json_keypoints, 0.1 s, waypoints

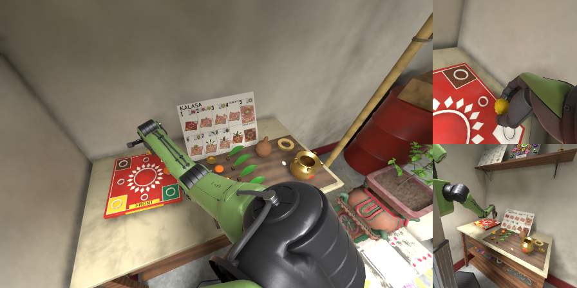R 707 -290 867, 0 0 -100, 95 -32 0, 32, tips 15 22 124, 24 69 125, 7 68 125, -10 43 56. Base. Head -50 45. Camera 103 -63 1471, 46 -54 -71, -77 -64 0
{"arm": {"points": [707.2, -289.7, 986.9, 682.5, -281.9, 866.9, 731.5, -298.2, 866.9], "thumb": [15.4, 21.9, 124.3], "index": [24.1, 68.7, 125.4], "middle": [6.7, 68.4, 125.3], "ring": [-10.1, 43.1, 55.8]}, "base": [0.0, 0.0, 0.000], "head": [-0.872, 0.784]}

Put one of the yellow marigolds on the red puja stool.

{"arm": {"points": [730.8, -263.3, 981.9, 712.3, -259.3, 861.9, 748.9, -268.2, 861.8], "thumb": [15.4, 32.4, 122.4], "index": [23.7, 65.1, 124.8], "middle": [6.4, 62.3, 123.3]}, "head": [-0.867, 0.785]}
